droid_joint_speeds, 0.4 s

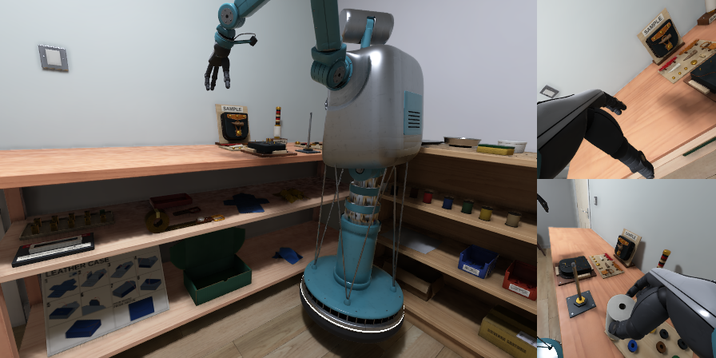R joints 66 87 -44 115 121 -65 6, 408 -294 1058, -26 43 -87, 87 49 -2, 29, tips 15 15 124, 15 74 125, 6 45 63. L joints 31 147 -45 116 -21 30 145, 352 510 1097, 0 0 -100, -100 0 0, 96, tips 15 12 123, 21 -106 124, 4 -106 125. Torso joints 266. Base. Camera -470 998 996, 71 -66 -24, -67 -74 5

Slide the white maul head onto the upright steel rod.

[0.54, -0.61, 0.02, 0.28, -0.45, -0.31, 1.06, 0.85, 0.000, 0.000, 0.000, 0.000, 0.000, 0.000, 0.000, 0.000, 0.000, 0.00, 0.00, 0.00, 0.00, 0.00, 0.00, 0.00, 0.00, 0.000, 0.000, 0.000, 0.000, 0.000, 0.000, 0.000, 0.000, 0.000, -0.001, 0.000, 0.000, 0.000]
